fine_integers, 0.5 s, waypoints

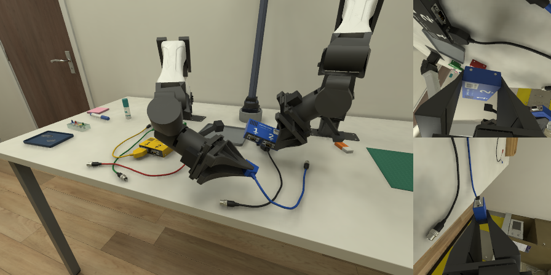R 511 80 887, 9 91 -40, -14 41 90, 15. L 335 136 882, -13 -75 -65, 96 6 -27, 60. Camera 868 135 1138, -83 -34 -44, -36 93 -2
51112,7972,88713,-1062,25012,16276,1510,33489,13579,88244,16142,19500,-10152,5954

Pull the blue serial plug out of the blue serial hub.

51522,7904,88689,-1049,24921,16217,508,33930,13277,88161,16391,19524,-9860,4954
